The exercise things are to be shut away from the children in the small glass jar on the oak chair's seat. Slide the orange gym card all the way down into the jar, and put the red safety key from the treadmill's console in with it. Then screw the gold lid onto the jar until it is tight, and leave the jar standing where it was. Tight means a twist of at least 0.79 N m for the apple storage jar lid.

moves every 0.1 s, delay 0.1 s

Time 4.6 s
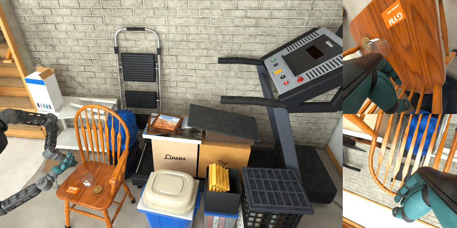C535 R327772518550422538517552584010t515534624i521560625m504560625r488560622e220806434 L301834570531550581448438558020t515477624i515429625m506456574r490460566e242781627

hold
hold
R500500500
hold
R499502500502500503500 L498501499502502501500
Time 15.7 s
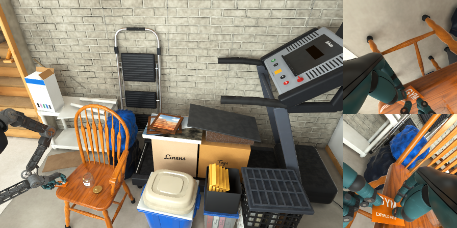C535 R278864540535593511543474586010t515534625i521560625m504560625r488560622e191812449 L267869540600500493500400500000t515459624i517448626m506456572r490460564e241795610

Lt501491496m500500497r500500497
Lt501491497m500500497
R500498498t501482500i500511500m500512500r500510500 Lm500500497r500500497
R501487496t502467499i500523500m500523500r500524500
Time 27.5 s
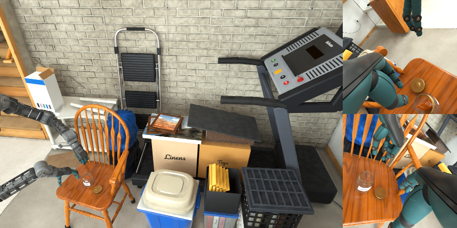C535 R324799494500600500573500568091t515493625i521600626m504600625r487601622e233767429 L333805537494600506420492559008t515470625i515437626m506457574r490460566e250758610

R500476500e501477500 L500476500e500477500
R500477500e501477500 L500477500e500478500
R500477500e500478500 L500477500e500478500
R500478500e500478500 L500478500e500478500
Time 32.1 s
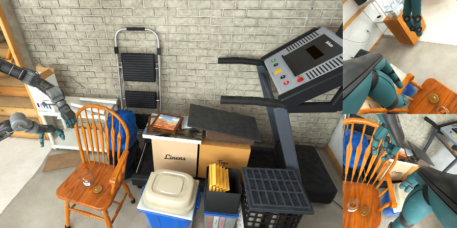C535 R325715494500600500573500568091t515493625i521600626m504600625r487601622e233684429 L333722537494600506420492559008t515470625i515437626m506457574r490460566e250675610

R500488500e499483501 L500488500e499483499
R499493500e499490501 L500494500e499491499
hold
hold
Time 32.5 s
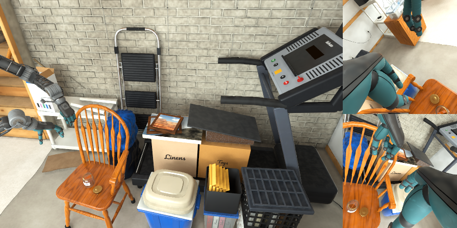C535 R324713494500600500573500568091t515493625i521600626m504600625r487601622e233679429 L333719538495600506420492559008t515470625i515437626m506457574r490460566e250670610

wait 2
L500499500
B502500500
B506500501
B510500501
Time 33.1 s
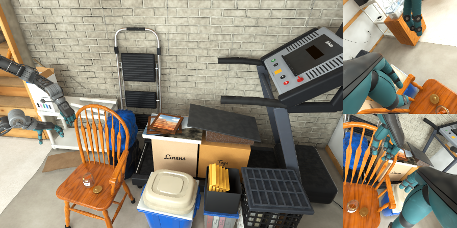C535 R325713494500600500573500568091t515493625i521600626m504600625r487601622e234680429 L334719538494600506420492559008t515470625i515437626m506457574r490460566e250671610

B515500502
B519500502
B523500503
B527500504
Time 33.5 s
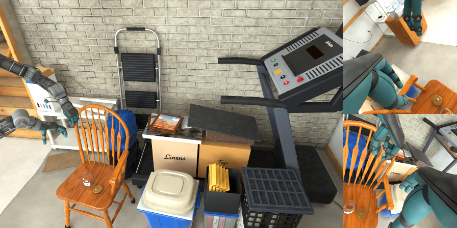C535 R333713494500600500573500568091t515493625i521600626m504600625r487601622e241680428 L342719537495600506419492558008t515470625i515437626m506457574r490460566e257671609

B531500504
B536500505
B540500505
B543500506
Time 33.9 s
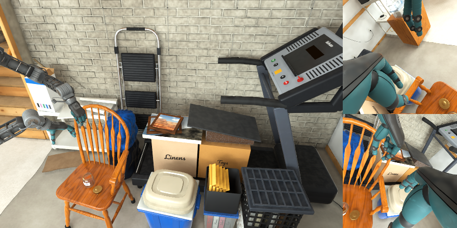C535 R346713494500600500572500569091t515493625i521600626m504600625r487601622e256680427 L354719538494600506419492557008t515470625i515437626m506457574r490460566e269671608

B547500506
B550499506
B554499507
B557499507
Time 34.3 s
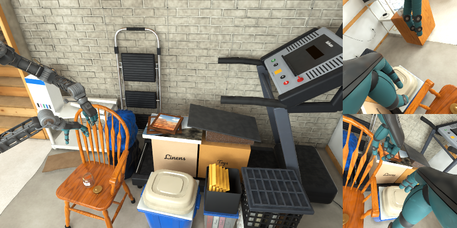C535 R366713493500600500571500571091t515493625i521600626m504600625r487601622e277679426 L373719537494600506418492556008t515470625i515437626m506457574r490460566e287671607

B561498508
B564497508
B566498508
B568498509
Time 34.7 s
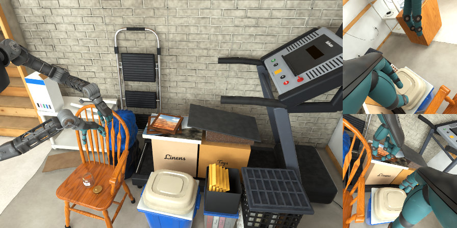C535 R391713493500600500569500572091t515493625i521600626m504600625r487601622e304680424 L398719537494600506416492554008t515470625i515437626m506457574r490460566e310671605

B571496509
B573495509
B575495509
B577495510
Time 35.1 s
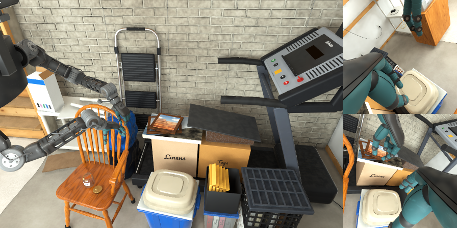C535 R424713493500600500567500574091t515493625i521600626m504600625r487601622e335679421 L429719538494600506415492552008t515470625i515437626m506457574r490460566e336671602

B578494510
B579494510
B580493510
B582492511
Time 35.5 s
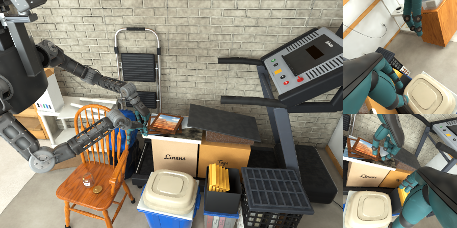C535 R456713493500600500565500576091t515493625i521600626m504600625r487601622e368680419 L460719538494600506413492549008t515470625i515437626m506457574r490460566e365671600

B582491511
B582491511
B582490510
R500500500 B582490510
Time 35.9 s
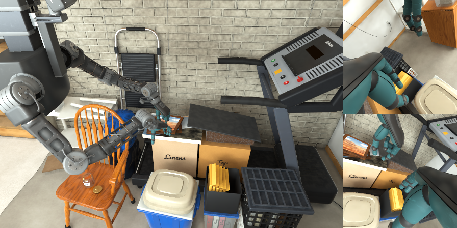C535 R485713493500600500563500578091t515493625i521600626m504600625r487601622e404680416 L487719538494600505412492547008t515470625i515437626m506457574r490460566e394671597

B581489510
B580488511
B579488510
B578488510
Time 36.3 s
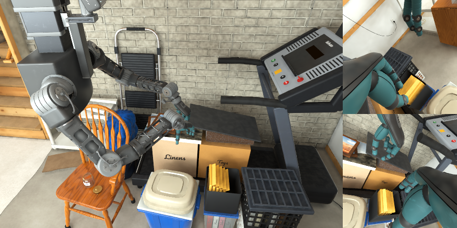C535 R521713493500600500560500580091t515493625i521600626m504600625r487601622e438679414 L522719537494600505411492544008t515470625i515437626m506457574r490460566e424671594

B577488510
B575487510
B573487509
B571487509
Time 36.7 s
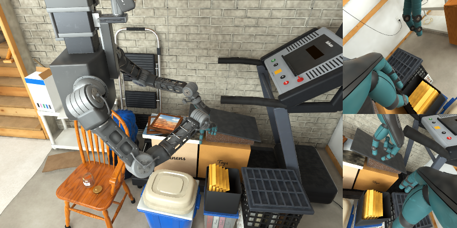C535 R548713493500600500559500581091t515493625i521600626m504600625r487601622e471679411 L548719537493600505410492542008t515470625i515437626m506457574r490460566e451671592

B569487509
B567486509
B564487508
B561487508
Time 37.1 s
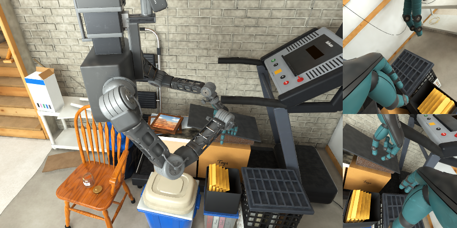C535 R575713492500600500557500582091t515493625i521600626m504600625r487601622e500679409 L574719537493600505409492540008t515470625i515437626m506457574r490460566e476671589

B558487508
B555488507
B551489507
B547489506
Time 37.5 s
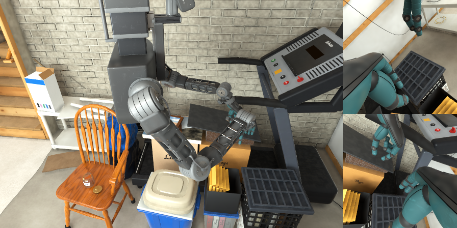C535 R597713493500600500555500584091t515493625i521600626m504600625r487601622e524679408 L595719537493600505408492538008t515470625i515437626m506457574r490460566e497671587

B544489506
B541490505
B537491505
B533492504
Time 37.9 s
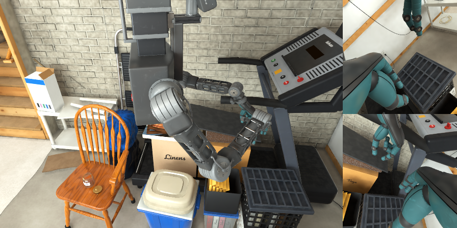C535 R614713492500600500554500584091t515493625i521600626m504600625r487601622e542679407 L612719537493600505407492536008t515470625i515437626m506457574r490460566e512671585

B529492504
B525493503
B520495503
B516496502
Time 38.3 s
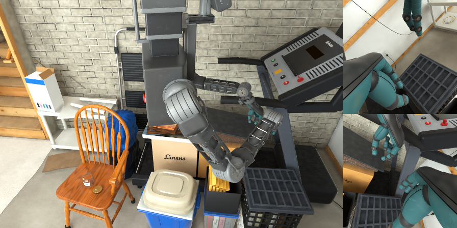C535 R625713492500600500553500585091t515493625i521600626m504600625r487601622e553679406 L622719537493600505407492536008t515470625i515437626m506457574r490460566e522671584

B512497502
B508498501
B504499501
hold
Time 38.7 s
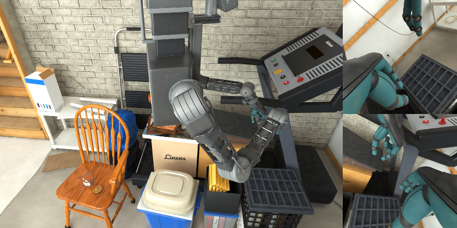C535 R628713492500600500552500585091t515493625i521600626m504600625r487601622e557679406 L625719537493600505407492535008t515470625i515437626m506457574r490460566e525671584

hold
hold
hold
L507489505501499497500t500503500i500497500
L515476512502497494500t500507500i500493500
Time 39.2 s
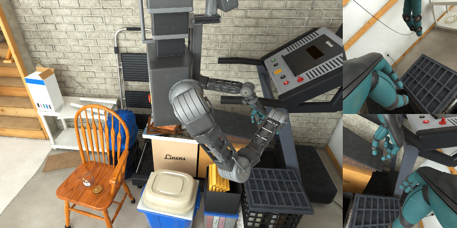C535 R628713492500600500552500585091t515493625i521600626m504600625r487601622e557679406 L625719537493600505407492535008t515470625i515437626m506457574r490460566e525670584

L523463519504496490500
L527458521505495488500
L529455523505494487500
L531455525505494487500
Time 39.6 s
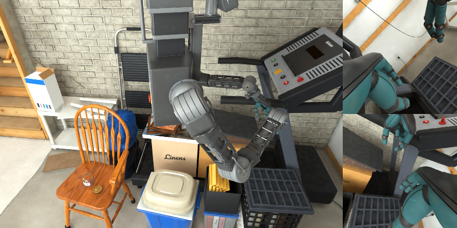C535 R628713492500600500552500585091t515493625i521600626m504600625r487601622e557679406 L636702546509599511404505528018t515476625i515430626m506457574r490460566e528667586

L531456525505494487500
L532457525506494486500
L533459525506494486500
L534461527506493485500
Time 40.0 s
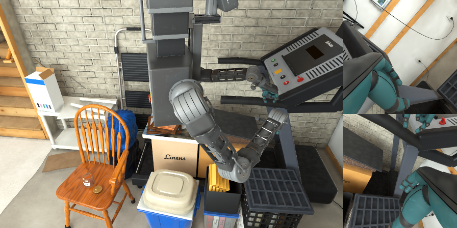C535 R628713492500600500552500585091t515493625i521600626m504600625r487601622e557679406 L648687555524595518404519522018t515476625i515430626m506457574r490460566e532663587

L535462528506493485500
L535464528506493484500
L536465528507493484500
L537467529507493484500
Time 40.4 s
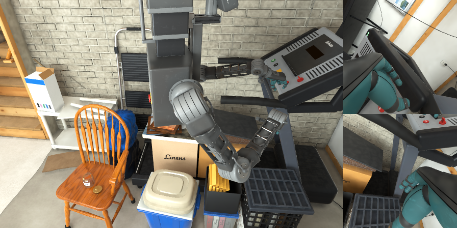C535 R628713492500600500552500585091t515493625i521600626m504600625r487601622e557679406 L662671566541587528409538515018t515476625i515430626m506457574r490460566e538661585

L538470529507493484500
L536474528506493484500
L528481521505495487500
L520487515504496490500
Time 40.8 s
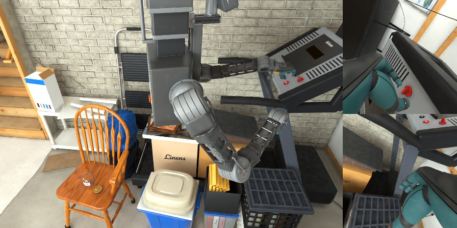C535 R628713492500600500552500585091t515493625i521600626m504600625r487601622e557679406 L679658579555573541418556510018t515476625i515430626m506457574r490460566e546659580

L510494508
L504498503
hold
hold
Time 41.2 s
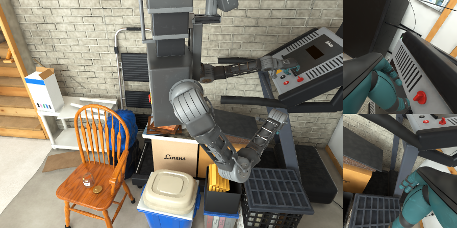C535 R628713493500600500552500585091t515493625i521600626m504600625r487601622e557679406 L682656581558569543421560510018t515476625i515430626m506457574r490460566e547658578

hold
L508506506503498499500
L517513512505496499500
L525518515507495499500
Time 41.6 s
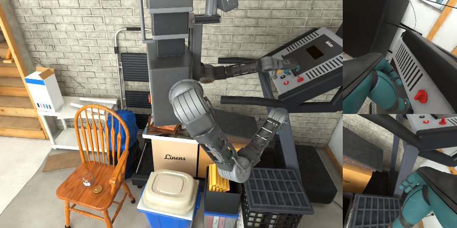C535 R628713493500600500552500585091t515493625i521600626m504600625r487601622e557679406 L685659584557567547421560510018t515476625i515430626m506457574r490460566e549658576

L526518516508494499500
L523517515507495499500
L517513511506496499500
L509507506
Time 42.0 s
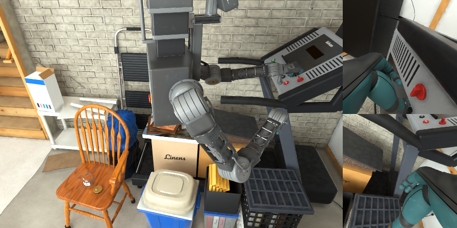C535 R628713492500600500552500585091t515493625i521600626m504600625r487601622e557679406 L694665590554561558421560510018t515476625i515430626m506457574r490460566e557655567

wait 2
L500500500
hold
L504503500
L509509500
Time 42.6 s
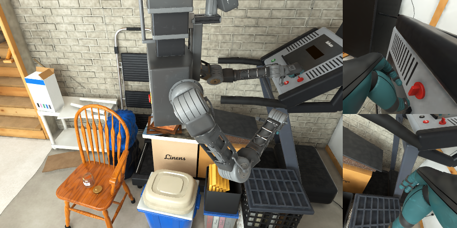C535 R628713493500600500552500585091t515493625i521600626m504600625r487601622e557679406 L695666590554561558421560510018t515476625i515430626m506457574r490460566e559654566

L513514500
L512516499
L509511499
L504506499
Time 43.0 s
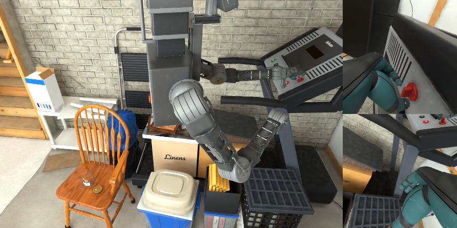C535 R628713492500600500552500585091t515493625i521600626m504600625r487601622e557679406 L699671590554561558421560510018t515476625i515430626m506457574r490460566e564650560

hold
hold
hold
Lt500493500i500505500
hold
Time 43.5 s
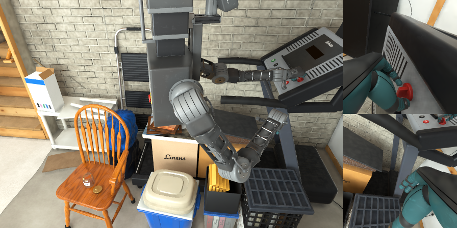C535 R628713492500600500552500585091t515493625i521600626m504600625r487601622e557679406 L700672590554561558421560510017t515475625i515431626m506457574r490460566e564649560

Lt500493500i500506500
Lt500494500i500506500
Lt500495500i500506500
Lt499495500i500506500
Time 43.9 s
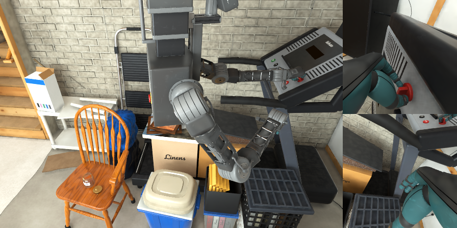C535 R628713492500600500552500585091t515493625i521600626m504600625r487601622e557679406 L700672590554561558421560510006t515468625i515438626m506457574r490460566e564649560

Lt500493498i501508498
Lt501490497i502510497m500500499r500500498
Lt501490497i502510497m500500497r500500497
Lt501490497i501509497
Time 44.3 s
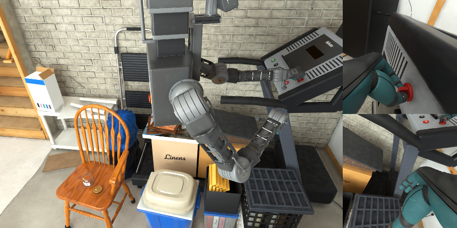C535 R628713493500600500552500585091t515493625i521600626m504600625r487601622e557679406 L700672590554561558421560510000t515463624i516444625m506457573r490460565e564650560

Lt501489497i501510497m500500497r500500497
Lt501488496m500500497r500500497
Lt501487496i502511496m500500497
Lt501485495i502513495m500500497r500499498
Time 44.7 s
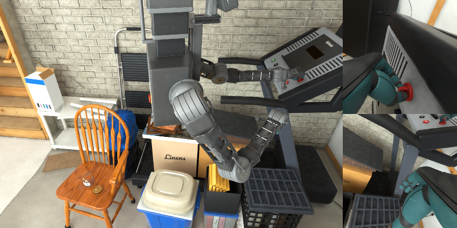C535 R628713493500600500552500585091t515493625i521600626m504600625r487601622e557679406 L700672590554561558421560510000t515463624i516445625m506456569r490460561e564650560

Lt502484494i503514494m500500497r500499498
hold
R497501498 L500499500t502482493i503516493m500499498r500499498
R492502496500501500500 L499498499t501481493i502517493m500499498
R486504493500503500500 L496494500t501480492i502518492
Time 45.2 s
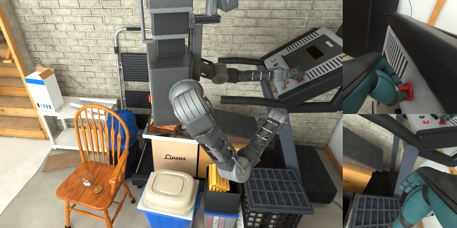C535 R627713492500600500553500585091t515493625i521600626m504600625r487601622e556680405 L699671590554561558421560510000t515462624i516445625m506455565r490458558e564650560

R481505491500504500500 L491488501t502480492i503519492r500499499
R478506489500504500500 L484481498t503480492i504519492m500500499e483513521
R475507488500504500500 L478473490m500500498r500499498
R473508487500505500500 L471476480498500501500t506479491i497520490
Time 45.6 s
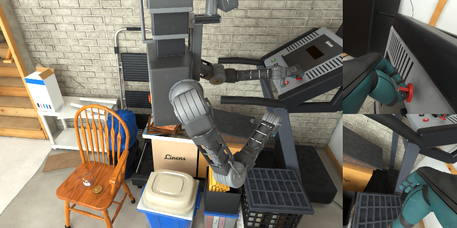C535 R618715488501600500557499582091t515493625i521600626m504600625r487601622e549683399 L694664589554561558421560510000t510461623i517445625m507455564r490457557e558655567

R472508486500505500500 L463488471494501502500t510477490i504523489
R472508486499505500500 L458505468490501503500t511475489i505523488
R472508486499505500500 L456517468487501503500t511474488i504524487m500500501r500500501
R472508487500504501500 L456523470485501503500t511473488i505525487
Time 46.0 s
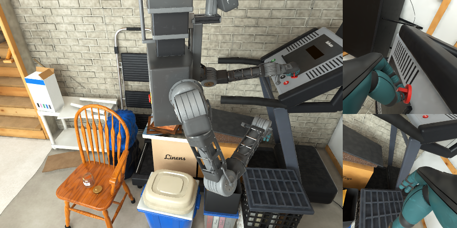C535 R608718483501600500562500578091t515493625i521600626m504600625r487601622e539686392 L680663578553568551419559506000t511461623i516446625m507455563r490457556e545665572

R472508486500504501500 L455526470485501503500t511472487i505526487m500500502r500501502e465524505
R472508487500505500500 L456526471485501504500t512471486i505527486
R472508487500505500500 L456526471485501504500t512470485i505527485
R472508486500505500500 L456526471485501504500t512469485i505529484
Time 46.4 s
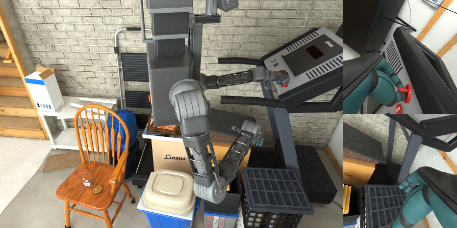C535 R597721478500600500568500574091t515493625i521600626m504600625r487601622e528687386 L662673565550579535417555496000t511461623i517446625m507455565r490458558e531674573

R472507486499505500500 L456527470485501504500t513469484i506530483
R472508486499505500500 L456526471485501504500t513468483i506530482
R472508487500505500500 L456527470485501504500t513467482i506531481
R472508486500505500500 L456527470485502503500t514466481i507532481e461513497
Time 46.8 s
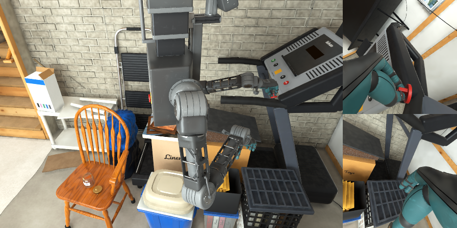C535 R586724472500600500572500569091t515493625i521600626m504600625r487601622e516686380 L644684553547587517414549487000t511461623i517446625m507455565r490458558e516682571

R472508487500505500500 L456527470485502503500t514465480i507532480m500500499r500500499
R472508487500504500500 L456526471486502504500t514464479i507533479r500499499
R472508486500504500500 L457526470485501504500t514470485i506528485m500500498r500499498
R472508486499505500500 L457527470485501504500t514478490i504520490m500499497
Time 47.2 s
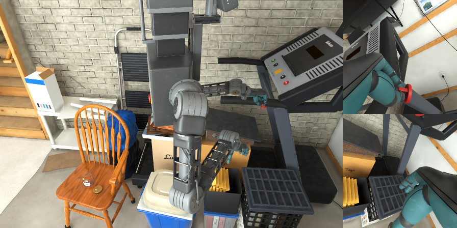C535 R573727466500600500577499564091t515493625i521600626m504600625r487601622e505683374 L624696538542591496411540479000t512460623i517446625m507455564r490457557e500686569

R471508487499505500500 L456527471485501504500t513481492i503517492m500500498
R471507487500505500500 L456527471486502504500
R472508486500505500500 L456527470485502504500t505480492e457496493
R472508486500505500500 L456527470485502504500t502481492i501521490e458494493
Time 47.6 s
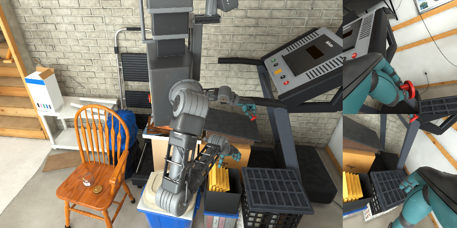C535 R562730461500600500582500558091t515493625i521600626m504600625r487601622e493678370 L606707526537590476409531474000t521461624i521444626m507455562r490457556e482686565

R472508487500505500500 L456527471485502503500e458492492
R472508486500505500500 L456528470486502503500e459491490
R472508486500505500500 L456527469486502503500i504519492m500500501e462489490
R471508487500504500500 L457527470485501504500e464487490
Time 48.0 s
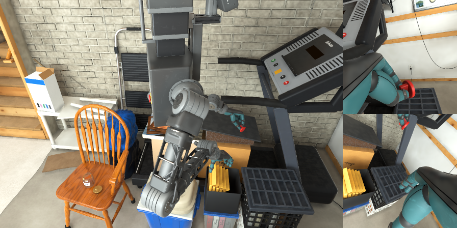C535 R552733456500600500585500552091t515493625i521600626m504600625r487601622e482670366 L591717515533586460407522471000t521461624i516444625m507455562r490457556e465683561

R471508487499504500500 L456528470485501504500t501481493
R473507487499505500500 L456528470485502504500
R474507488500505500500 L456528470485502504500t500482493
R477506490500504500500 L458527471486502503500
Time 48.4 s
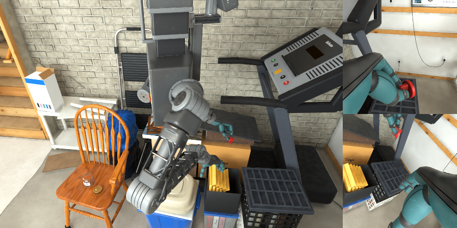C535 R540736450500600500589500546091t515493625i521600626m504600625r487601622e471662365 L571729501527576441405510470000t520461624i516444625m507455563r490457556e453677558

R481506490500503500500 L458527471486502503500
R486504492500503500500 L464523475488501503500
R489503495 L473517482491501503500t499482492i504520491
R493502497 L484510488494501501500
